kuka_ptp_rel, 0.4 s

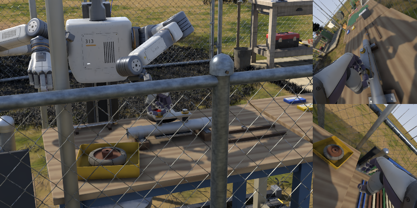R joints 99 47 -80 101 -111 82 -127, 609 -205 223, 0 0 -100, 100 0 0, 45, tips 15 17 124, 24 76 126, 6 77 125, -10 40 66, -21 39 59. L joints 108 14 -121 73 102 -106 158, 585 176 102, 0 0 -100, 32 -95 0, 6, tips 18 -31 106, 19 -60 108, 6 -43 73, -10 -41 65, -21 -39 59. Torso joints 594. Base. Camera 2090 -86 651, -94 16 -31, 17 98 -2

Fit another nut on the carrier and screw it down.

R: PTP_REL {A1 0.03, A2 -0.12, A3 -0.01, A4 -0.09, A5 0.00, A6 0.05, A7 0.00}
R: GRIP(44.5)
L: PTP_REL {A1 5.91, A2 10.44, A3 -1.79, A4 23.23, A5 -21.75, A6 18.39, A7 -29.88}
L: GRIP(0.0)
L: SET_thumb({thumb_x -0.3, thumb_y -3.6, thumb_z -1.3})
L: SET_index({index_x 0.3, index_y 3.7, index_z -1.8})
L: SET_middle({middle_x 0.0, middle_y -0.1, middle_z -2.6})
L: SET_ring({ring_x 0.0, ring_y 0.0, ring_z -2.7})
L: SET_little({little_x 0.6, little_y -0.5, little_z -2.6})
